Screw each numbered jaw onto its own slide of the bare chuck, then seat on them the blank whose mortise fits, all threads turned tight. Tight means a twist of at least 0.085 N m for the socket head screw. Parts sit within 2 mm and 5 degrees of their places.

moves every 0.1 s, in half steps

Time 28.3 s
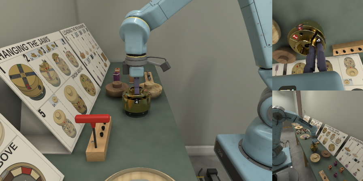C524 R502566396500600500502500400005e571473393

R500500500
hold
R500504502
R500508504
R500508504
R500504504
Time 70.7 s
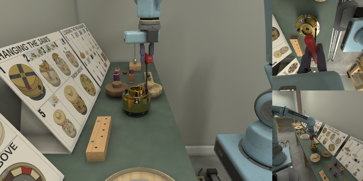C524 R512541403500600500598500520015e588467387

hold
hold
hold
R502502502
R502506502
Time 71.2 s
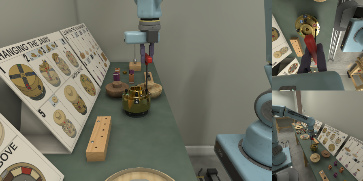C524 R512542404500600500598500520015e588467387

R500510502
R498508500500510500500
R500504500500528500500
R500500496500558500500
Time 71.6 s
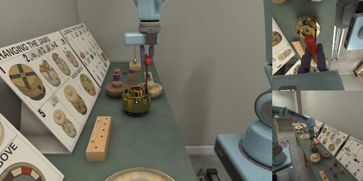C524 R512543404500600499600500504015e588467388

R500500494502586500500
R498500494502598500500
R496500496500598500500
R496500496500596500500
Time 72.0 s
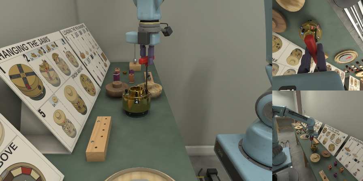C524 R511543402500600499578499438015e587467386

R494500496502596500500
R494502498502598500500
R494502500500598500500
R494500500500598500500
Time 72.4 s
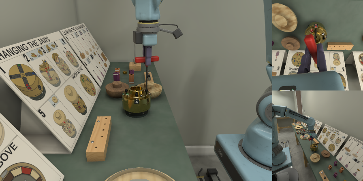C524 R510543402500600499517499402015e586467385

R492502502502598500500
R492502502502600500500
R494502504502602500500
R494502506502602500500e498502506
